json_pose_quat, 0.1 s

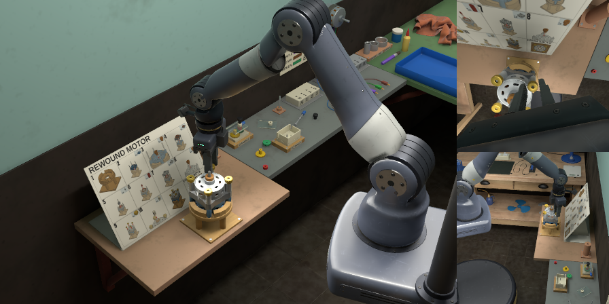R 534 -107 158, -1 0 -100, -1 -100 0, 27. Base. Camera 54 1064 1189, 27 -74 -62, -94 -34 -1
{"arm": {"position": [0.534, -0.107, 0.158], "rotation": [0.001, -1.000, 0.005, 0.004], "gripper": 0.027}, "base": [0.000, 0.000, 0.000]}

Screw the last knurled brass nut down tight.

{"arm": {"rotation": [0.000, -0.999, -0.042, 0.005]}, "base": [0.000, 0.000, -0.001]}
